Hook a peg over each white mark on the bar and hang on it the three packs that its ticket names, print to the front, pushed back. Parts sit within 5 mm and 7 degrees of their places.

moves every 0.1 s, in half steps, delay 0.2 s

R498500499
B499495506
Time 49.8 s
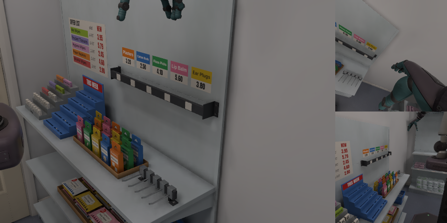C522 R492513422500600500586500551096t515488623i521606624m504606625r487607622l472604602e383466418

B496483521
B492470539
B490462548
B491463545
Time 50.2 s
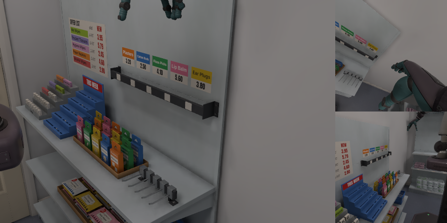C522 R493513424500600499584500555096t515488623i521606624m504606625r487607622l472604602e384466416

B494474532
B498490514
hold
hold
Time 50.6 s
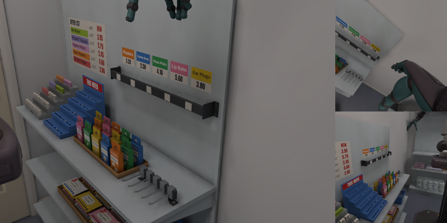C522 R496513421500600500577500564096t515488623i521606624m504606625r487607622l472604602e389466402

hold
hold
hold
hold
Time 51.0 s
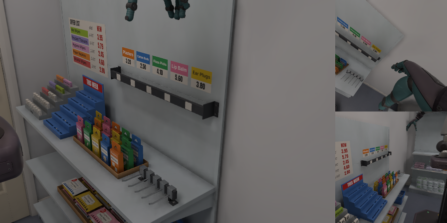C522 R495513424500600500577500564096t515488623i521606624m504606625r487607622l472604602e388466402

hold
hold
R498504499
R498514499e500514500
R498530499e500530500
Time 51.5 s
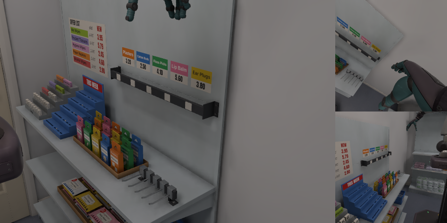C522 R496513423500600500577500564096t515488623i521606624m504606625r487607622l472604602e389466402

R499546497e500544500
R501558498e500550500
R501560498e500552500
R500556500e500552500
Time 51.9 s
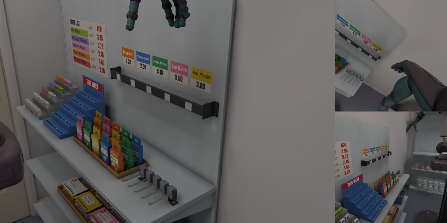C522 R495519423500600500577500564096t515488623i521606624m504606625r487607622l472604602e388470402

R498552499e500552500
R498550499e500552500
R498552499e500552500
R498550499e500552500
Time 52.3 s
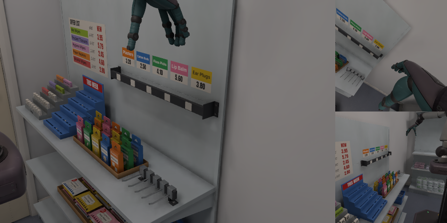C522 R496529423500600500577500564096t515488623i521606624m504606625r487607622l472604602e389479402

R498548499e500552500
R499548497e500552500
R499550497e500552500
R501546498e500552500
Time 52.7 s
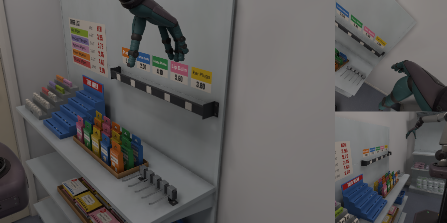C522 R495538423500600500577500564096t515488623i521606624m504606625r487607622l472604602e388488402

R500534500e502546501
hold
hold
hold
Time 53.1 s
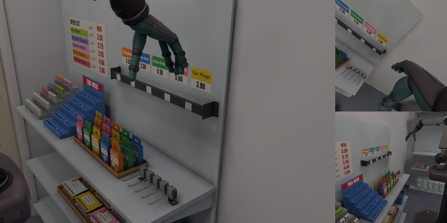C522 R496545423500600500577500564096t515488623i521606624m504606625r487607622l472604602e389497402

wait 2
Ri501500500r500489501l500498501
Ri502500500m501500500r500458494l502476507
Rm502500500r502436467l506446496
Ri502500500m502500500r503448447l507438468
